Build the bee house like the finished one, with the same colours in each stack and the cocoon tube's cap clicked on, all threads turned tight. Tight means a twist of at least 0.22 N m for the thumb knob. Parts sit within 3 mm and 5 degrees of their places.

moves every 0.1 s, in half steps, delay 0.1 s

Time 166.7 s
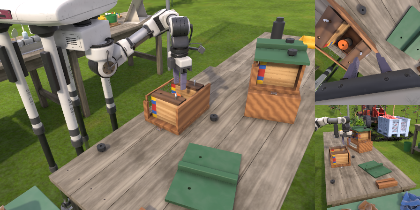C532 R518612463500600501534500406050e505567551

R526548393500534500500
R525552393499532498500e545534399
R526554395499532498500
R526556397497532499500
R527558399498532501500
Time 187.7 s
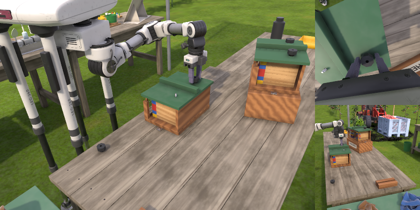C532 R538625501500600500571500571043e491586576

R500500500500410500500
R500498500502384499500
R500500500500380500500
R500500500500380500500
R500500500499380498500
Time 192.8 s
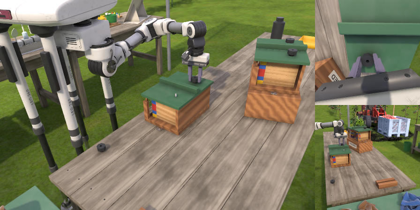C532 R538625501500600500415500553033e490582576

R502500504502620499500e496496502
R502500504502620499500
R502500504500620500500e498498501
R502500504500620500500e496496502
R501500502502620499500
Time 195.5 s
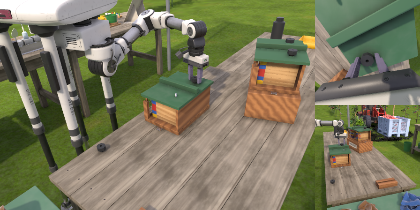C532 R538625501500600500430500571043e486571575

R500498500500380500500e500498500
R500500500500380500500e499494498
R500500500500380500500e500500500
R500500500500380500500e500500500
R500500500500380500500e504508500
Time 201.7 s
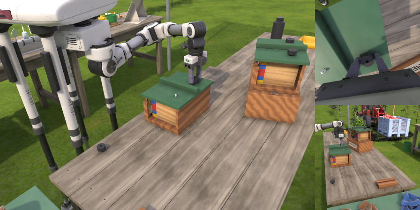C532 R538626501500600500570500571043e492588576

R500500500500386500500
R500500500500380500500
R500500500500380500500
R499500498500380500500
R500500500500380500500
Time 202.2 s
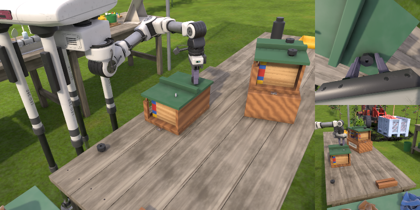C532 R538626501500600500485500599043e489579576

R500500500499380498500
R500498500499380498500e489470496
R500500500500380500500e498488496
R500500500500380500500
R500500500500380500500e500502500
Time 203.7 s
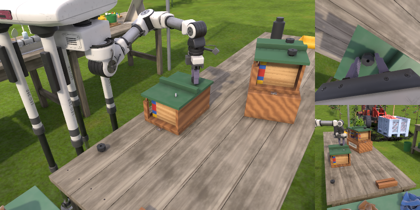C532 R538625501500600500507500400043e486571575

R500500500500380500500e498498501
R500500500500380500500e500500500
R500500500500380500500e503508501
R500500500500386500460
R500500500500426500460
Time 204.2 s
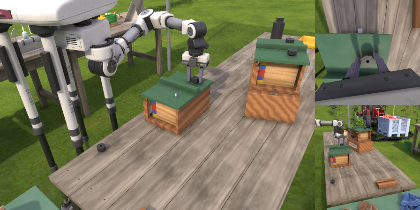C532 R538626501500600500594500467043e486571575

R500500500500470500460
R500500500500496500465
R500500500500508500500
R500500500500548500500e509524504
R500500500500590500500
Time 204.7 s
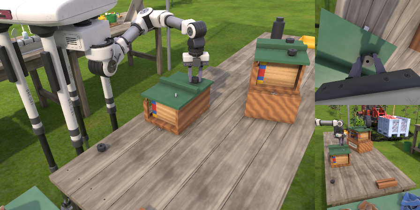C532 R538626501500600500600500498033e485569575

R500500500500614500500
R500500500500620500500
R498500501500620500500
R498500501500620500500
R498500501502620499500e505516502
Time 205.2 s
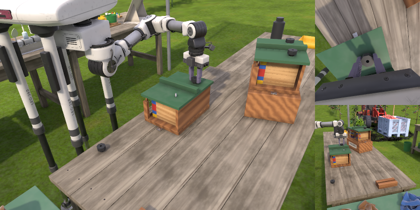C532 R539626501500600500558500419033e489579576

R498500501502622499500e501506502
R498500501502622499500
R497500504500620500500e497494499
R497500504500620500500
R497500504502620499500e497492499
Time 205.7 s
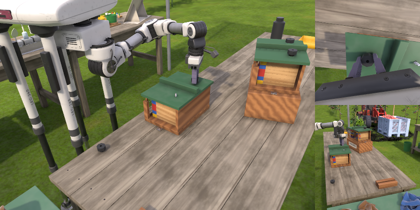C532 R539626501500600500458500409033e490582576

R497500504502620499500e496496502
R497500504502620499500
R498500505502620499500e495494503
R500500504502620499500e496494502
R500500504502620499500e495492503
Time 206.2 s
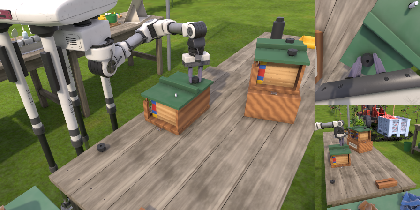C532 R538626501500600500400500492033e490582576

R500500504502620499500e496494502
R500500504502620499500
R500500504502620499500e496500504
R502500504500620500500e496496502
R502500504500620500500
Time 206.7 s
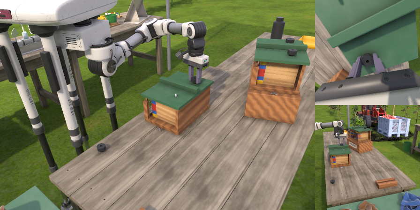C532 R538626501500600500444500583033e490582576

R502500504500620500500e496494502
R502500504500620500500
R502500504500620500500e503512501
R503500501500614500500
R503500501500574500500
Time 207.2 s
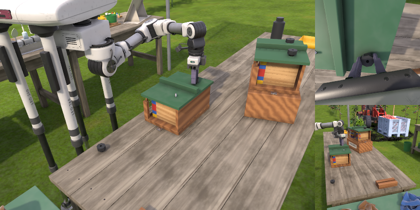C532 R538626501500600500545500589033e490583576

R503500501500530500500
hold
hold
R501500502500498500510
hold
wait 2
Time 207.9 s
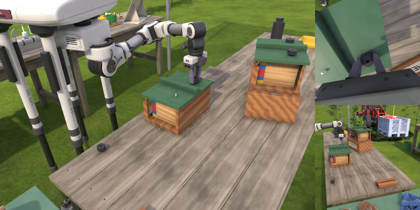C532 R538626501500600500572500570033e491586576

hold
hold
R500500500500492500500
R500500500499452498500
R500500500499408498500
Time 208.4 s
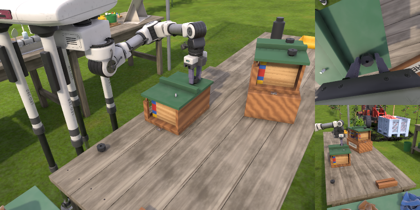C532 R538626501500600500568500573043e491586576

R500500500500384500500
R500500500500380500500
R502500499500378500500e487456496
R500500500500378500500
R500500500500378500500
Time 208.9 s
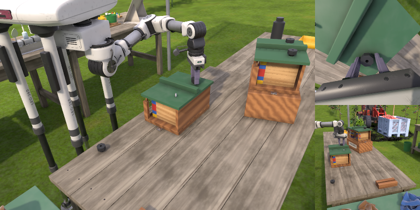C532 R538626501500600501484499599043e488578576

R500500500497378499500
R500500500497378499500e494490501
R500498500500378500500e500500500
R499500498500378500500e505512502
R500500500500378500500
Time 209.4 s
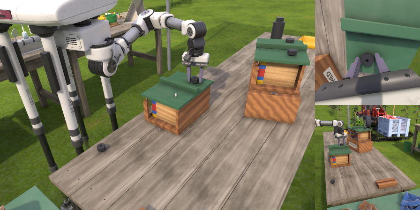C532 R538626502500600501403500523043e486571575

R500500500500378500500e501502502
R500500500500378500500
R499502498500380500500e501506502
R500500500500378500500e498500501
R500500500499378498500e504512503
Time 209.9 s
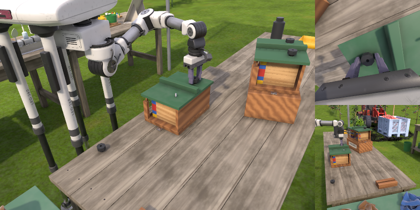C532 R538626501500600501426500433043e486570575

R501498502500378500500e498498501
R500500500500378500500e500498500
R500500500500378500500e499498498
R499500498500378500500e500500500
R500500500500386500460e501506502
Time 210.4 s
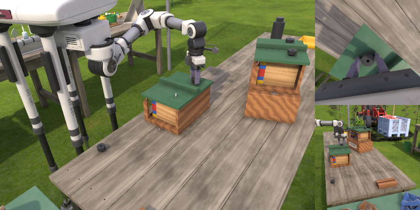C532 R538626501500600500533500406043e486571575

R500500500500426500460
R500502500500470500460
hold
R500500500500500500464
hold
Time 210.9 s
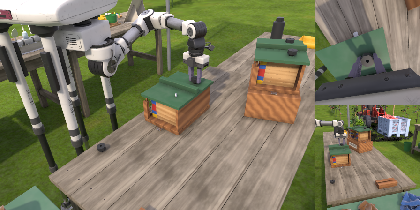C532 R538626501500600500570500429033e486571575

R498498501500508500500
R498500501500548500500
R498500501500592500500
R499498503502618499500
R499498503502624499500
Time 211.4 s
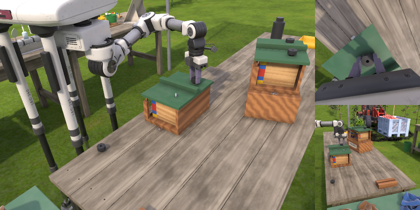C532 R538626501500600500536500407033e487574576

R499498503502624499500
R499498503502624499500e507520501
R499498503502624499500e503508501
R499498503502624499500
R499498503502624499500e498496501
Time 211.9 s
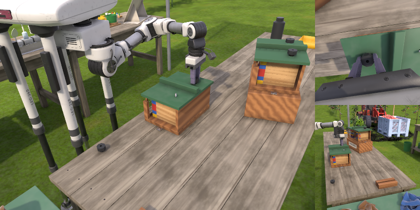C532 R538626501500600500435500424033e490581576

R499498503502624499500e498496501
R499498503502624499500e496494502
R500498504502626499500e496496502
R500498504502626499500
R500498504502626499500e496496502
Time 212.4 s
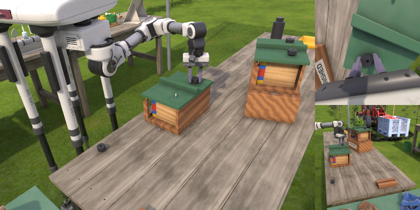C532 R538626501500600500402500520033e490581576

R500498504502626499500e496496502
R500498504502626499500
R501498502500626500500e498498501
R501500502500628500500
R501500502500628500500e498496501
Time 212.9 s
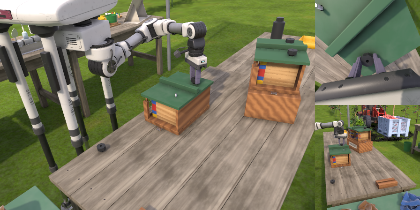C532 R538626501500600500469500595033e490582576

R499500503500622500500e497492499
R497498504500580500500
R499498503502536499500
hold
hold
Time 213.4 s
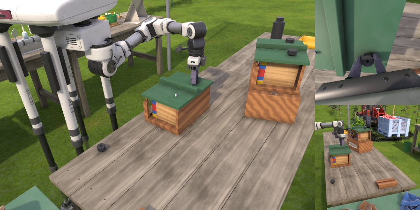C532 R538626501500600500536500593034e490581576

R499500503500500500512
hold
hold
hold
hold
hold
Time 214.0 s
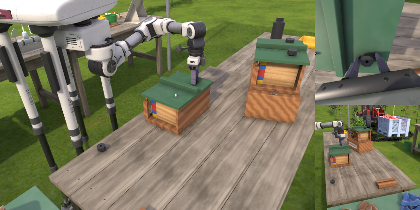C532 R538626502500600500536500593046e490582576

R502494499
R500470500
R496444496500500500508
R473434482500494500500
R446442464500486500500
R420466448500478500500
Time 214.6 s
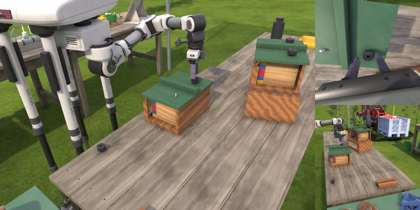C532 R536617500500600500534500594046e489577575

R405488440500474500500e491456487
R401500436500472500500e494454483
R400504434500472500500e503460476
R403516432499472503500e529490468
R408526428499472503500e552512456
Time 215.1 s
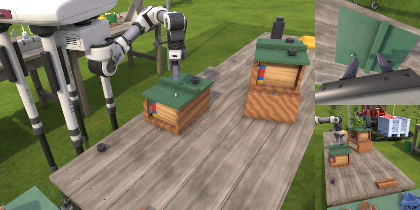C532 R516612487501600501516499599054e488566571

R418530418498472501500e567516437
R425528410498472501500e575512417
R429526408498472501500e576512401
R428526411498474501500e568506394
R426536421500476500500e560510392
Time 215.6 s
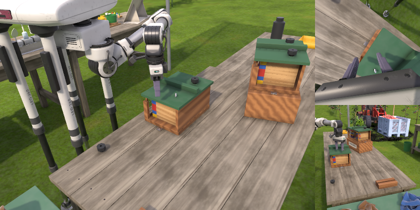C532 R493619464501600500489500599054e504568553

R422548430500478500500e552514391
R417556434498478501500e546522387
R413554439498478501500e537520383
R408552446498478501500e523506381
R405552454498478501500e515510378
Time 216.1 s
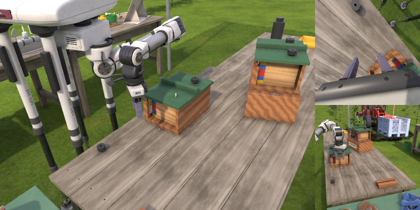C532 R475630447501600501471500596054e517571524

R404554461498476501500e509520375
R401556467498476501500e496516372
R400556474500476500500
R405554481500478500500
R425544489499482503500
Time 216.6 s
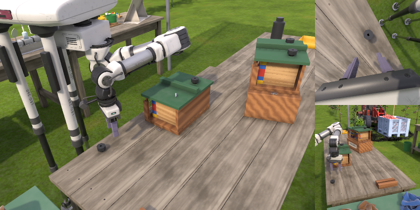C532 R447645436501600500451500587054e517573491

R448532495499486503500
R475516499
hold
R500500500
hold
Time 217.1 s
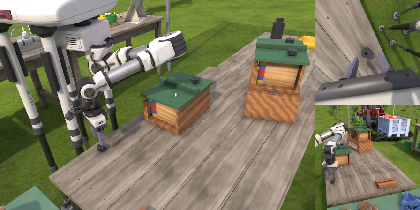C532 R435652434500600501442500582054e513573477

hold
R499502498499508498500
R501504497499518498500
R500506496500528500500
R500510496500530500500
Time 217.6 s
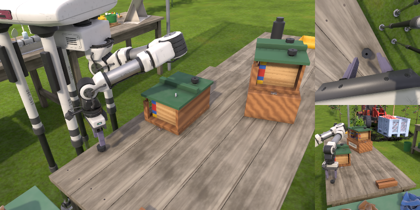C532 R435653434501600500449500586054e513573476

R500528496500520500500
R499542498
R500546500
R500538500500500500460
R500522500498500501460
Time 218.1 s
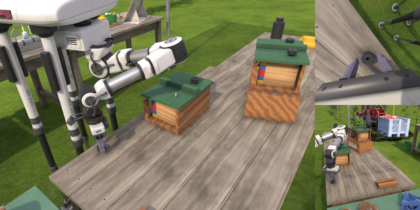C532 R435661433501600500459500591054e513578473

R500508500498500501460
hold
R500500500500500500460
hold
R502494499500498500500
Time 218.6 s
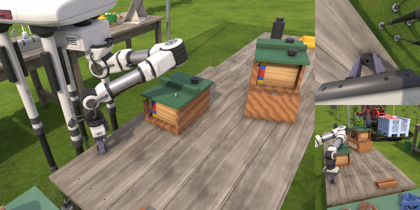C532 R435663433500600499460500591033e513579473

R504474500500494500500
R512452501500484500500
R530448503502456499500
R552456505502428499500e518478567
R563462509500412500500e529510580
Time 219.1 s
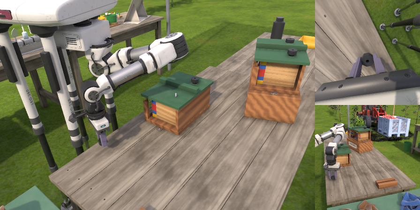C532 R438655434500600500447500585033e514575478

R566464511500408500500e524508584
R568464515500408500500e512486586
R567464518500408500500e504476588
R566464520500408500500e509502585
R568464524500408500500e504508583
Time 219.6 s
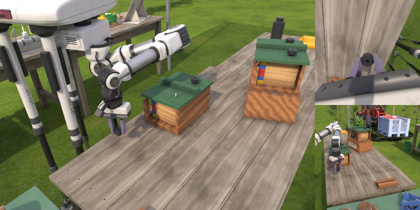C532 R456645437500600500401500513033e519573500

R565464528500408500500
R563464531502408499500e487476585
R562464534502408499500e490498579
R560464535500408500500e486500579
R557466538500408500500e477488579
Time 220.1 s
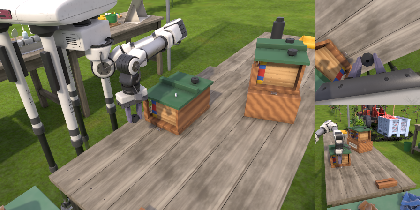C532 R471636444500600500418500443033e518572522

R554464540500408500500e479498573
R552462541502408499500e478500567
R551460539500408500500e468484565
R554460536502408499500e474490556
R555462533500410500500e477498547
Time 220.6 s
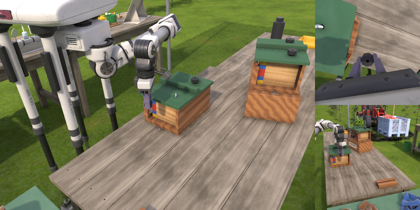C532 R487626455500600499494499400033e512571541

R559472528500410500500e472486543
R561480528500408500500e468476539
R560482526502408499500e481496530
R560482526500408500500e480498528
R560484526500410500500e475484526
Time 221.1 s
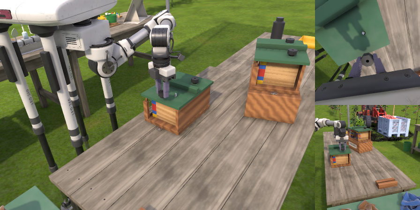C532 R500620462500600500562500422033e505568552

R557486525500414500500
R543496519500436500500
R526506512500460500500
R512508505500482500500
hold
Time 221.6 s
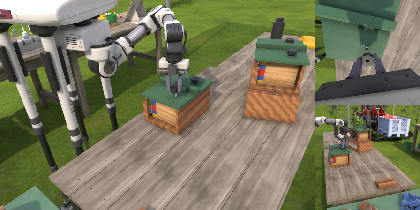C532 R513618467500600500597500475033e500564557

hold
hold
R502506513
R505512524
R508516525
R505518515
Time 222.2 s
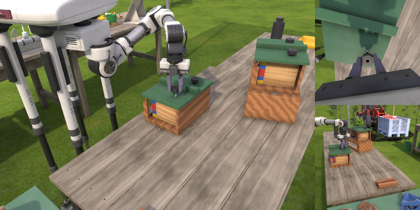C532 R513619470500600499597500476033e498565559

R501520506502500499500
R498518501
R499516498
R502514499
R500508500
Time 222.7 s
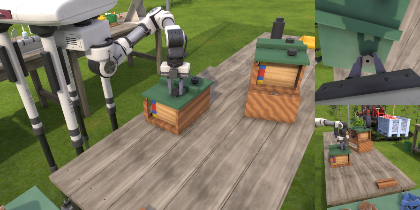C532 R514624472500600500597500476033e498566561

hold
hold
R500502500500548500500e514532502
R500502500500598500500
R500502500500624500500
R500502500500626500500
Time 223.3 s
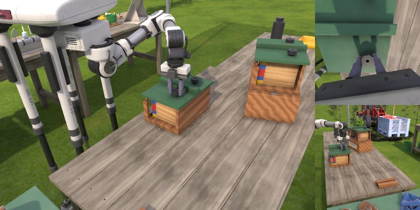C532 R514624472500600500585500447033e500572561

R498502501500626500500
R498502501500626500500e511530499
R498502501501626502500e505512497
R498502501501628502500e500498500
R498502501500628500500e502506499
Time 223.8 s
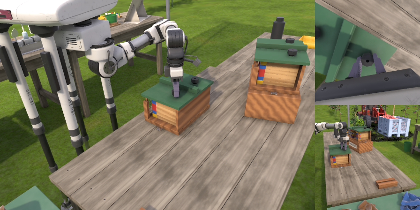C532 R514625472500600500492500400033e504581560

R498502501502626499500e500498500
R499502503503626501500e502504499
R499502503502628499500e498496501
R499502503502628499500e502504499
R499502503502626499500e498494501
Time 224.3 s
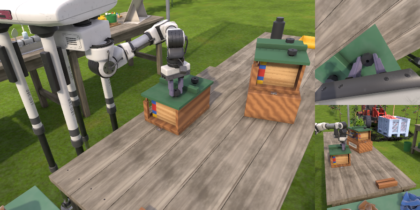C532 R514625471500600500407500463033e504581560

R499502503502626499500e498496501
R499502503502626499500e498496501
R501502502502628499500e499498503
R501502502501628497500e498498501
R501502502501626497500e498498501
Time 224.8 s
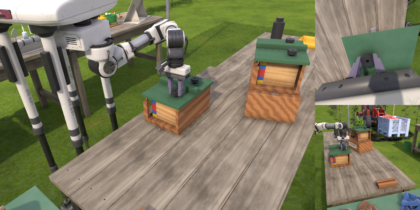C532 R514625471500600500418500557033e504581560

R501502502501626497500e500502500
R501502502501626497500e500502500
R501502502501626497500e500502500
R503502501502626499500e501502502
R503502501502626499500e500500500
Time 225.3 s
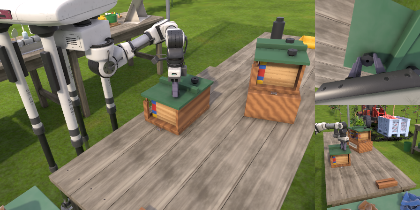C532 R514625472500600500525500597033e504581560

R503502501499626498500
R502502499500618500500
R500502500502576499500e511524495
R500502500499532498500
hold
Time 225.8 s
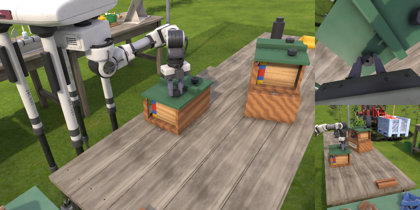C532 R514625472500600500594500534033e506586560

hold
R500502500500500500510
hold
hold
hold
hold
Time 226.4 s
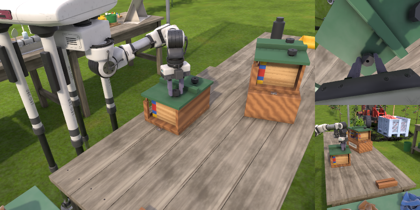C532 R514625472500600500595500531042e506586560

hold
R500498500500492500500
R500498500500452500500
R500500500500408500500
R500500500500384500500
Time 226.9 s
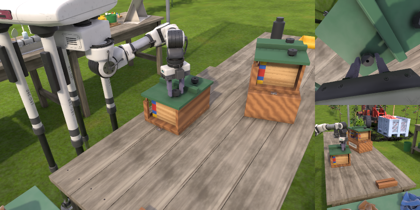C532 R514625472500600500591500542043e506585560

R500500500500380500500
R500500500500380500500e478444505
R500500500499380498500
R500500500499380498500e487470500
R500500500500380500500e495488498
